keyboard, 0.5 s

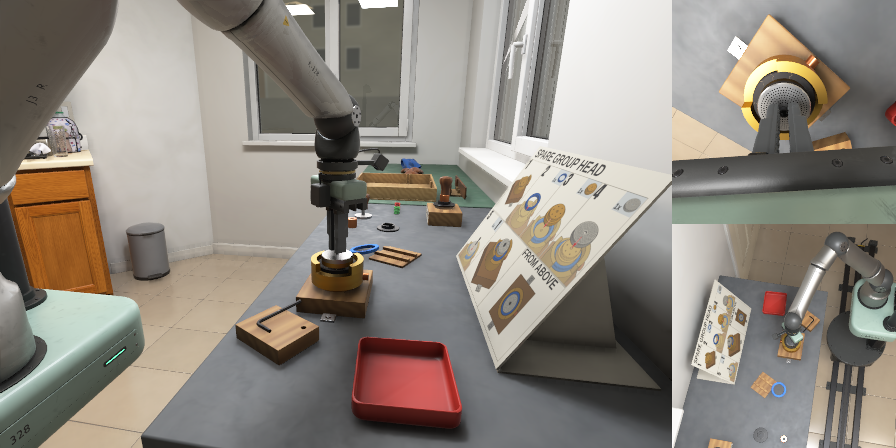R 2 222 631, 0 100 0, 54 0 -84, 9. Base. Camera 326, 0 28 96, 100 0 0

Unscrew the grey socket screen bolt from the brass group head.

> d1 q60 x9
